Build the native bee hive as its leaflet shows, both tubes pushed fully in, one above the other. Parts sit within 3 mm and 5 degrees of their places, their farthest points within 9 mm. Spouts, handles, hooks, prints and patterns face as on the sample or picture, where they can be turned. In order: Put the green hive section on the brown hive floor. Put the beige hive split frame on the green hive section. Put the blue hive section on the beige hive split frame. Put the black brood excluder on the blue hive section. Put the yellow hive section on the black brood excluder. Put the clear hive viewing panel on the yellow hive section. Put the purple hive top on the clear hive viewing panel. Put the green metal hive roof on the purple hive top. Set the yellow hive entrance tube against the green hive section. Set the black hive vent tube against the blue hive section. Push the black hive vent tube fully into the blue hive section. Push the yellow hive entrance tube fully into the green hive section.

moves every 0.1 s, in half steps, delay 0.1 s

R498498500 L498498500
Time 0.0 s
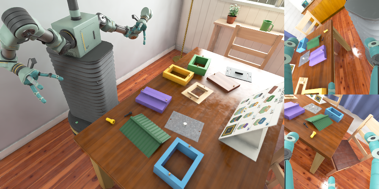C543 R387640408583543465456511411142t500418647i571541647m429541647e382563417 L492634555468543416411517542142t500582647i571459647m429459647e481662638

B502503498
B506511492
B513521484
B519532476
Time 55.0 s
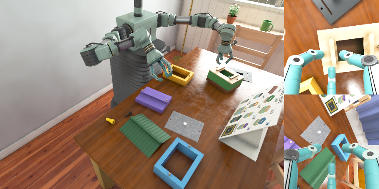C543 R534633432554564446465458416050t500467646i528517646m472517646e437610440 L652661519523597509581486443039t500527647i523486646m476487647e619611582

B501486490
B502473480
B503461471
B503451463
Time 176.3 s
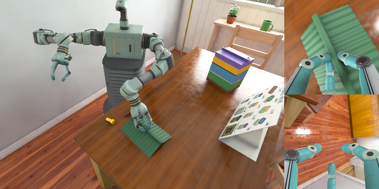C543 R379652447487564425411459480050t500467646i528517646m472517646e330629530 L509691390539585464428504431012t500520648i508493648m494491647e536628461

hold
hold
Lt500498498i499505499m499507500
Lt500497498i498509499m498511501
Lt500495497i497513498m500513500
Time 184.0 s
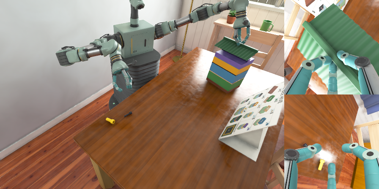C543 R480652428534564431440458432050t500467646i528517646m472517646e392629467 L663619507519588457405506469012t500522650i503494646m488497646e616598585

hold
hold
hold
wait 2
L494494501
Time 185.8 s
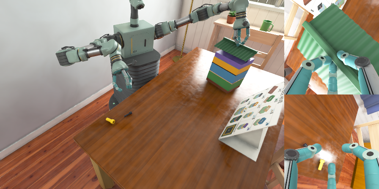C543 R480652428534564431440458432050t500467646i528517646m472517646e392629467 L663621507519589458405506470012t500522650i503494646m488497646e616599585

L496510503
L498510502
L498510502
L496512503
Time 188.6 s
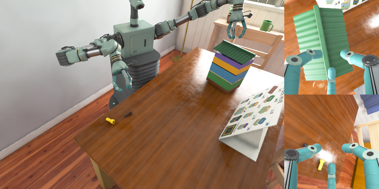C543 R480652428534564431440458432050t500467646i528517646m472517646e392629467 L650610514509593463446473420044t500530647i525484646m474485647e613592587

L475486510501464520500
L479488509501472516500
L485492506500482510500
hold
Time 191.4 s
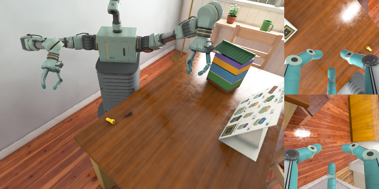C543 R367652430488564425411459479050t500467646i528517646m472517646e318629512 L552609404485594468418470451044t500530647i526484646m474485647e568591485

hold
hold
hold
hold
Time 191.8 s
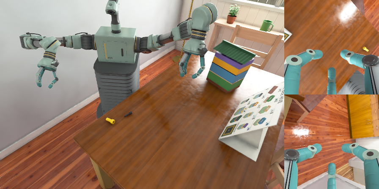C543 R367652431487564424411458480050t500467646i528517646m472517646e317629514 L552609403484593468418469451044t500530647i526484646m474485647e566591482

hold
L486506500503492504500t500497500i498502501m503501500
L478516502505484507500t500496499i497503500m504502499
L470526501510472513500t500490496i489507496m512507495
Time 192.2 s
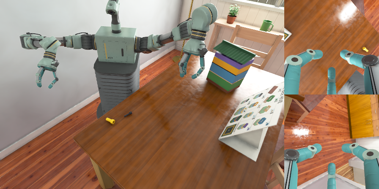C543 R366652431487565425411458480050t500467646i528517646m472517646e317629514 L550610403484594468420469448040t500528647i524486647m476486647e566591482

L464530500512462514500t500499500i499501500m501501500
L459532498515458516500m498499501
L457532499515454518500
L457532499517454518500
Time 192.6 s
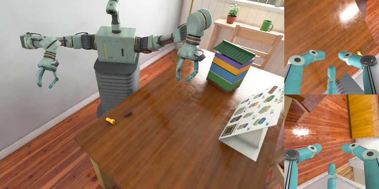C543 R366652431487564425411458480050t500467646i528517646m472517646e317629514 L544616402482594472439467428036t500526647i523487647m477487646e566594480

L458534501517454518500
L457534499517454518500
L457534499517454516500
L459532498517452516500
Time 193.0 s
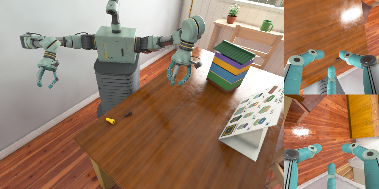C543 R366652431487564425411458480050t500467646i528517646m472517646e317629514 L538621402480595476459470414037t500526647i523487647m477487646e566597477

L459532498519452515500
L459532498519452515500
L457532499518454513500
L457534499518454513500
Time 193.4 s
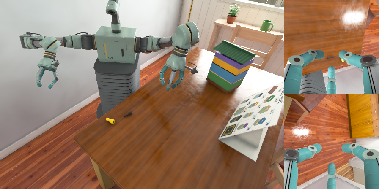C543 R366652431487564425411458480050t500467646i528517646m472517646e317629514 L531627401479596480485477404037t500526647i523487647m477487646e565600473

L458534501518454513500
L460534500518452513500
L460532500518452511500
L459532498520452511500
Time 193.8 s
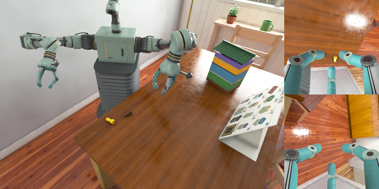C543 R366652431487564425411458480050t500467646i528517646m472517646e317629514 L524632401477596484512487402037t500526647i523487647m477487646e563603470

L457534499520454511500
L457534499520454511500
L459534498520454511500
L459532498520452509500
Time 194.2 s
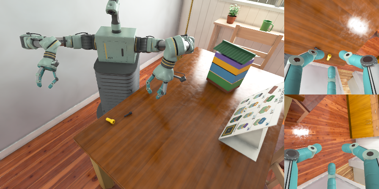C543 R366652431487564425411458480050t500467646i528517646m472517646e317629514 L517638401474596489537499407037t500526647i523487647m477487646e561607467

L459532498520452509500
L457532499522452509500
L457534499522454509500
L457534499521454507500
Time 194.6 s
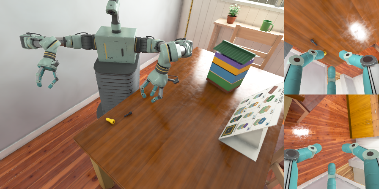C543 R366652431487564425411458480050t500467646i528517646m472517646e317629514 L511643400472596493560511420037t500526647i523487647m477487646e558610463

L459534498521454507500
L459534498521452507500
L459534498521452507500
L459534498523452504500
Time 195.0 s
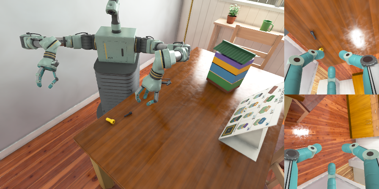C543 R366652431487564425411458480050t500467646i528517646m472517646e317629514 L504649400470595497577522440037t500526647i523487647m477487646e555614460

L459532498523454504500
L459532498523454504500
L459532498523454504500
L459534498523454502500
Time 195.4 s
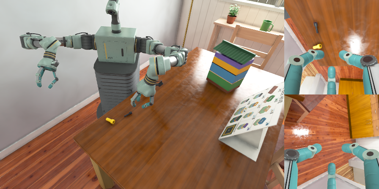C543 R366652431487564425411458480050t500467646i528517646m472517646e317629514 L497655399468595501589530465037t500526647i523487647m477487646e551618456

L459534498523454502500
L459534498523454502500
L458532501525454502500
L460534500524454500500
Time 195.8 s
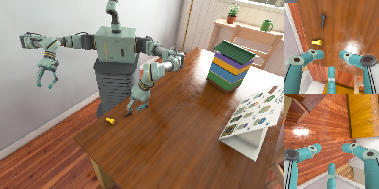C543 R366652431487564425411458480050t500467646i528517646m472517646e317629514 L490660399466594505594534493037t500526647i523487647m477487646e547622453

L459534498524454500500
L459534498524454500500
L459532498524454500500
L459534498524454498500
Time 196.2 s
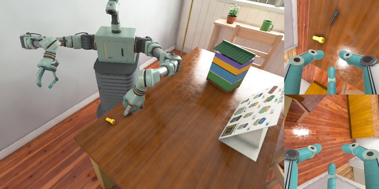C543 R366652431487564425411458480050t500467646i528517646m472517646e317629514 L483666398465593510592533521037t500526647i523487647m477487646e542626450

L459534498524454498500
L459534498526454498500
L459532498526454498500
L460534500526456498500
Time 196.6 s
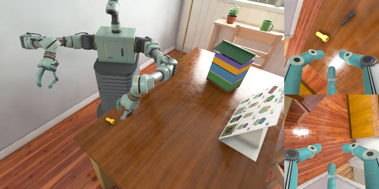C543 R366652431487564425411458480050t500467646i528517646m472517646e317629514 L477672398463592513584527548037t500526647i523487647m477487646e537630448

L460534500526456496500
L462536502526456496500
L462536500526456496500
L462538502526456496500
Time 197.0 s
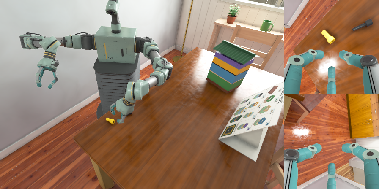C543 R366652431487564425411459480050t500467646i528517646m472517646e317629514 L470678397461591517570516570037t500526647i523487647m477487646e531635446

L464542504525458494500
L466544505521464495500
L471546507517470495500
L479532507
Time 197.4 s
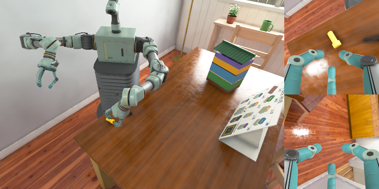C543 R366652431487564425411459480050t500467646i528517646m472517646e317629514 L464685398460589521554504584037t500526647i523487647m477487646e526639445

L491518506506490499500
hold
hold
hold
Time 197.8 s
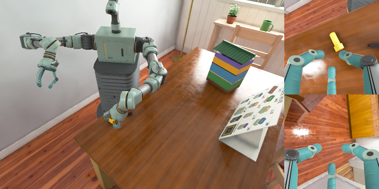C543 R366652431487564425411459480050t500467646i528517646m472517646e317629514 L463687398460589521550502587037t500526647i523487647m477487646e525641445

hold
hold
hold
L505498503
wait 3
Lt500513500i493504500m506503501
Lt500514500i494503501
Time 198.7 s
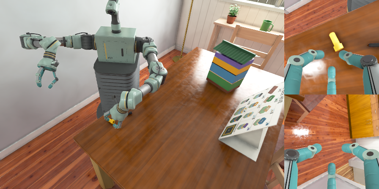C543 R366652431487564425411459480050t500467646i528517646m472517646e317629514 L463687398460589521550502587038t500529647i522487647m478487647e525641445

Lt500514500i494503501m506503501
Lt500511500i494504501m506504501
Li494504501m506504501
Li493504500m507504500
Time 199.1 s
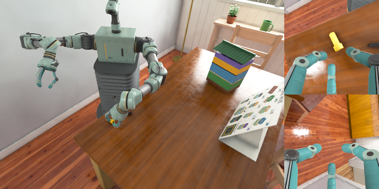C543 R366652431487564425411459480050t500467646i528517646m472517646e317629514 L463687398460589521550502587037t500545647i515492648m485491648e525641445

Li492504498m508505498
hold
hold
L497514507
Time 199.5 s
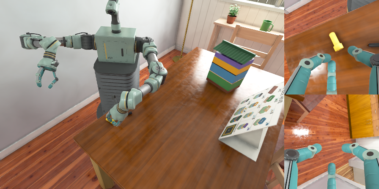C543 R366652431487564425411459480050t500467646i528517646m472517646e317629514 L463687398460589521550502587027t500547647i508495647m492496647e525641445

L492530511500502500500
L486546516
L484550517500502502500
L484546515
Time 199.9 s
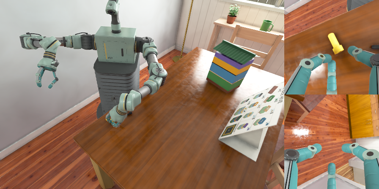C543 R366652431487564425411459480050t500467646i528517646m472517646e317629514 L461693400460589522551502586027t500547647i507495647m492496647e525645445

L488536512
L491522509
hold
hold
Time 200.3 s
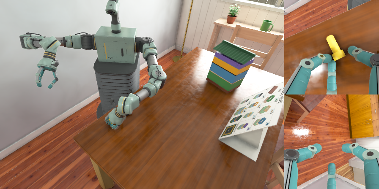C543 R366652431487564425411459480050t500467646i528517646m472517646e317629514 L459698401459589522551502586027t500547647i507495647m492496647e525649445

Lm501500500
hold
Lm502499501
Lt500486501
hold
Lt500485500m500499500
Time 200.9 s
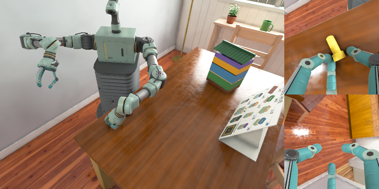C543 R366652431487564425411459480050t500467646i528517646m472517646e317629514 L459698401459589522551502586020t500537648i508495647m494496647e525649445

Lt500487499m499499500
R502496502 Lt500483497m498500499
Lt500482496i498502500
Lt500480493i498505498m498504498
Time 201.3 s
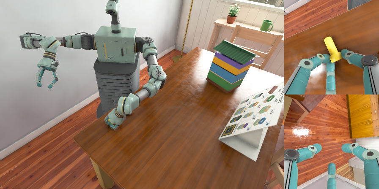C543 R366652431487564425411459480050t500467646i528517646m472517646e317629514 L459698401459589522551502586017t500528648i508492648m493492647e525649445

Lt500478491i497510498m498508498
Li497515496m499512498
Lt500479490i495516494m501513497
Li493516492m502514498
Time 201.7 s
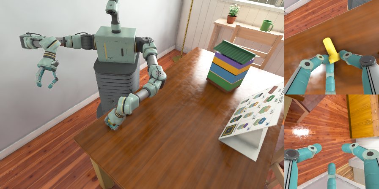C543 R366652431487564425411459480050t500467646i528517646m472517646e317629514 L459698401459589522551502586017t500526648i507491648m492491647e525649445

hold
hold
L503490504
L503478504
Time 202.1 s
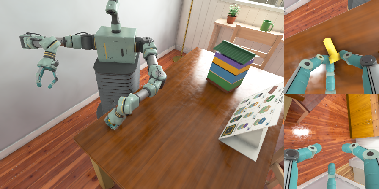C543 R366652431487564425411459480050t500467646i528517646m472517646e317629514 L459698401459589522551502586016t500527647i506491647m492492648e525649445

L503456504
L503436504498500500500
L503410504494500503500
L503388504491500506500
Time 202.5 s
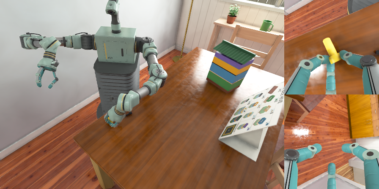C543 R366652431487564425411459480050t500467646i528517646m472517646e317629514 L459690401459589521551503586016t500527647i506492647m492493648e526644445

L503370504487498508500
L503362504487498508500
L503358504485498508500
L503358504485500510500
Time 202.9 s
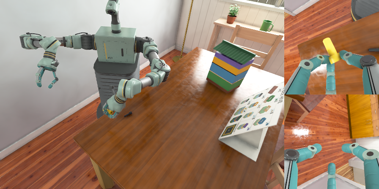C543 R366652431487564425411458480050t500467646i528517646m472517646e317629514 L459669401455588514550511586016t500527647i506492647m492493648e529633446

L503358506485500510500e502434510
L503358506485500510500e498434512
L503358506485498510500
L503358504485498508500
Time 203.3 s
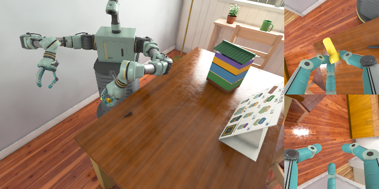C543 R366652431487564425411459480050t500467646i528517646m472517646e317629514 L459647401450587507549521585016t500527647i506492647m492493648e530622448

L503358504485498508500
L503360504485498508500
L503362506485498510500
L501368506487498510500
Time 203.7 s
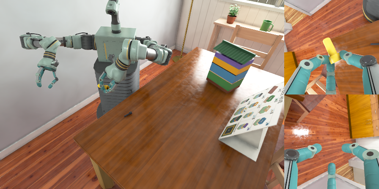C543 R366652431487564425411459480050t500467646i528517646m472517646e317629514 L459625401446584500546530583016t500527647i506492647m492493648e528609451

L503388506489500508500
L503412504491500506500
L503444504
hold
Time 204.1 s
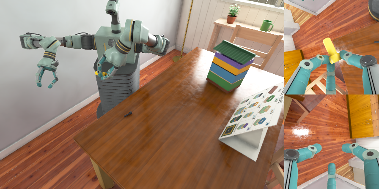C543 R366652431487564425411459480050t500467646i528517646m472517646e317629514 L459610401443582495545536582016t500527647i506492647m492493648e523600455

hold
hold
hold
hold
B498502504
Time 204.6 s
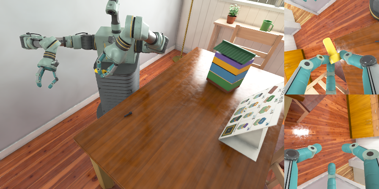C543 R366652431487564425411459480050t500467646i528517646m472517646e317629514 L459608401443582495545536582016t500527647i506492647m492493648e522599455

B493509514
B486518529
B479527545
B472534558
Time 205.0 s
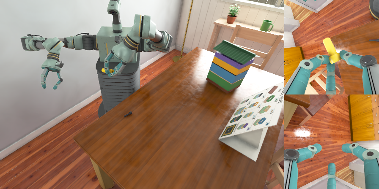C543 R381653428493565424413459473050t500467646i528517646m472517646e327628508 L476609405444582491539536585016t500527647i506492647m492493648e537599465

B467540567
B464543572
B463544574
B464542573
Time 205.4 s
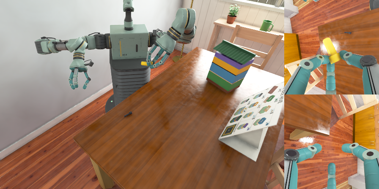C543 R426652430508564424420458456050t500467646i528517646m472517646e356629496 L524608427447582480521536591016t500527647i506492647m492493648e570599496

B467539567
B472534558
B478527545
B486518531
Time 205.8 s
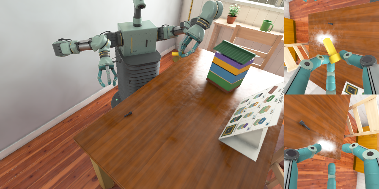C543 R463652438521564426429458443050t500467646i528517646m472517646e382629491 L560608452451582470505537593016t500527647i506492647m492493648e592599527

B493509515
B498506510
B498513518
B496526534
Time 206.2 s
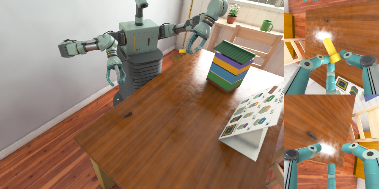C543 R471653438525565428431459440050t500467646i528517646m472517646e389629489 L566609456453583469501536593016t500527647i506492647m492493648e598599535

B492538549
B490547561
B488553570
B487555574
